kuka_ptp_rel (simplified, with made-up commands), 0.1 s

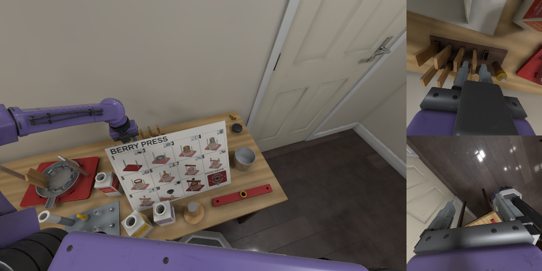R joints 147 68 29 53 -32 -118 -71, 450 -670 354, 0 0 -100, -100 6 0, 94. L joints 120 59 35 103 -61 -70 -101, 481 355 116, 0 1 -100, -44 90 1, 28. Torso joints 797. Base. Head 6 54. Camera 122 7 723, 58 6 -81, 10 -100 0

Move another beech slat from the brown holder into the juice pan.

R: PTP_REL {A1 0.14, A2 0.07, A3 -0.03, A4 0.12, A5 -0.06, A6 -0.05, A7 0.08}
L: PTP_REL {A1 -0.15, A2 -0.08, A3 -0.07, A4 -0.09, A5 -0.02, A6 0.21, A7 -0.10}
